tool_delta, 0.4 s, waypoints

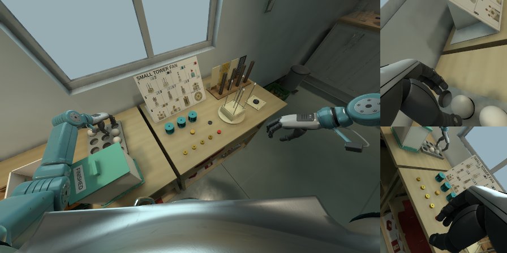R 336 423 249, -2 100 2, -89 -3 46, 25, tips 15 27 125, 21 67 125, 5 67 125. L -449 588 405, 0 100 0, -13 0 -99, 51, tips 15 -14 125, 21 -80 126, 4 -81 125. Base. Head -3 55. Camera 675, 0 82 58, 100 0 0

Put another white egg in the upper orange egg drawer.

R500500500500500500501t500500499i500500500m500500500 L502499540501500501501t500500500i500500500m501500500 B500500500
